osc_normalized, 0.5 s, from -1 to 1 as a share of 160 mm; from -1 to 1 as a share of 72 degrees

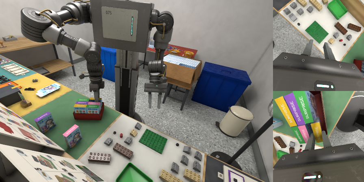R 385 -58 99, 14 4 -99, -96 -23 -15, 24. L 423 287 159, 57 13 -81, 23 -97 1, 36. Base. Camera 935 256 592, -81 -11 -57, -20 98 8

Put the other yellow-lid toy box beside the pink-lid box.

[0.000, 0.001, 0.002, 0.003, -0.004, 0.000, 0.29, 0.000, 0.000, 0.000, 0.000, 0.000, 0.000, 0.34, 0.000, 0.000, 0.000]
